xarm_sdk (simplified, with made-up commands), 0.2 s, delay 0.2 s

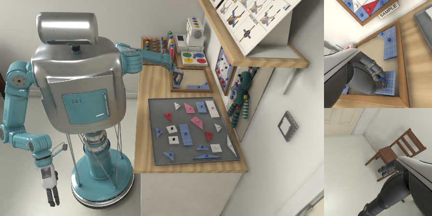R 422 -185 46, 0 0 -100, 100 0 0, 96, tips 15 -12 123, 21 106 124, 4 106 125. L -181 610 57, 0 0 -100, 27 -96 0, 6, tips 15 -35 125, 24 -56 126, 7 -57 125. Base. Camera 1007 38 986, -69 28 -67, 32 95 6
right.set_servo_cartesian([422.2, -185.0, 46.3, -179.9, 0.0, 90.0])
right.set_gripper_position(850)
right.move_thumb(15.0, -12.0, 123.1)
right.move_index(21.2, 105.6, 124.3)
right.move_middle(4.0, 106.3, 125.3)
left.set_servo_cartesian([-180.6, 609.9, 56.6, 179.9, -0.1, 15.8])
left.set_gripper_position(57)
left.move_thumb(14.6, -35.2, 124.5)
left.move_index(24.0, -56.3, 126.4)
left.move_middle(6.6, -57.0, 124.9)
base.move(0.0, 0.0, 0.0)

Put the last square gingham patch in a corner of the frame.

right.set_servo_cartesian([422.4, -184.9, 46.6, -180.0, 0.0, 90.0])
left.set_servo_cartesian([-180.9, 610.4, 51.9, 180.2, -0.5, 18.3])
left.set_gripper_position(0)
left.move_thumb(15.7, -41.3, 123.1)
left.move_index(22.9, -51.3, 124.8)
left.move_middle(6.5, -55.2, 124.0)
